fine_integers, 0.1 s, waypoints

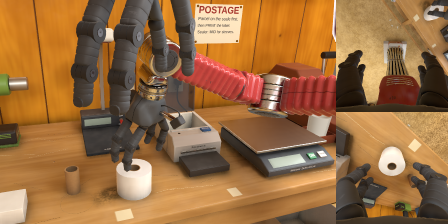R 588 -184 912, 22 -4 -97, 17 99 0, 94, tips 18 -56 147, 18 55 147, -18 55 147, -18 -55 147. L 428 70 1166, 0 0 -100, 0 -100 0, 126, tips 18 74 147, 18 -74 147, -18 -74 147, -18 74 147. Camera 282 330 1243, 39 -85 -36, -90 -43 3
58829,-18422,91188,2465,29034,-265,9434,1842,-5553,14690,1842,5481,14677,-1842,5497,14679,-1842,-5489,14678,42840,7009,116573,31415,16,-28,12610,1842,7401,14657,1842,-7408,14653,-1842,-7409,14653,-1842,7408,14653

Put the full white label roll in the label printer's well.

59292,-18555,89730,2469,29046,-269,9479,1842,-5572,14687,1842,5519,14673,-1842,5535,14675,-1842,-5527,14673,42844,7078,116606,31417,13,-13,12610,1843,7401,14657,1842,-7408,14653,-1842,-7408,14653,-1842,7409,14653
